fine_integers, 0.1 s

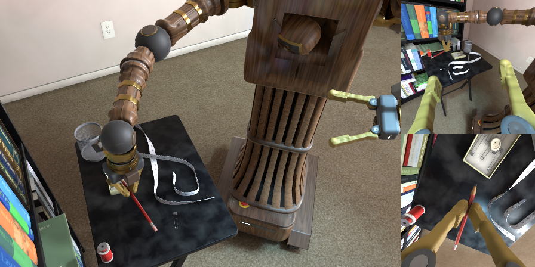R 608 -350 311, -5 -7 -100, -83 56 0, 4. L 420 94 521, 8 -97 -23, -91 -16 39, 100. Camera 1014 -30 1020, -66 -21 -72, -30 95 1
60821,-35040,31073,14307,-27121,670,406,42045,9358,52140,16230,-9754,8702,10000

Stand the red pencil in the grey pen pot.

60681,-35064,35135,15850,-24758,1839,45,42039,9346,52134,16232,-9765,8708,10000
